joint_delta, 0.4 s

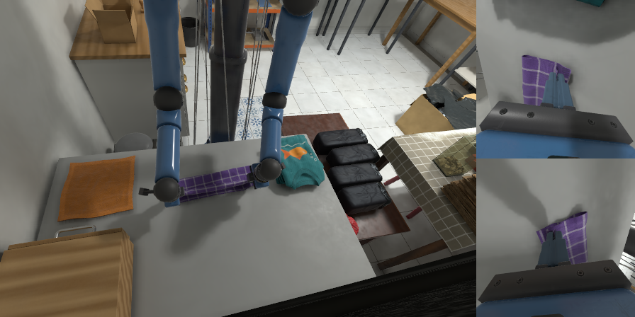R joints -10 28 53 -2 -104 -97, 501 -150 36, -38 -9 -92, -88 -26 39, 3. L joints -4 6 85 9 -111 -66, 394 163 36, -35 -13 -93, 88 29 -38, 2. Torso joints 747. Base. Camera 921 42 900, -59 5 -81, -6 99 10

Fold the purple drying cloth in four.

R535365756543431472502 L486404655516505519501 B500500500
